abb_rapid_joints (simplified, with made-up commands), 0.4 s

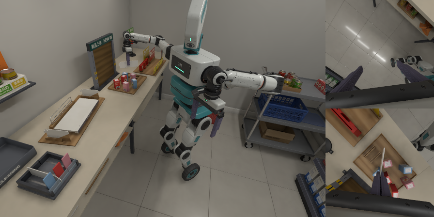R joints 96 108 -85 95 -91 101 -5, 258 -629 183, 0 0 -100, 15 99 0, 2. L joints 13 111 5 110 116 -100 21, 325 441 307, 0 0 -100, 0 -100 0, 128. Torso joints 367. Base. Camera 840 835 851, -46 -65 -60, -85 53 7
T_ROB_R: MoveAbsJ [95.8,107.5,-84.8,94.7,-91.0,100.8,-4.6], v10, fine, tool0;
T_ROB_R: g_MoveTo 1.8;
T_ROB_L: MoveAbsJ [13.1,110.9,5.4,110.2,116.1,-99.8,21.0], v10, fine, tool0;
T_ROB_L: g_MoveTo 128.0;
Set_torso [367.0];
Set_base [0.0,0.0,0.0];

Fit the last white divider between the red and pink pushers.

T_ROB_R: MoveAbsJ [94.5,101.5,-83.7,95.8,-90.0,100.8,-15.2], v150, fine, tool0;
T_ROB_R: g_MoveTo 0.0;
T_ROB_L: MoveAbsJ [13.1,110.9,5.3,110.2,116.1,-99.9,21.0], v10, fine, tool0;
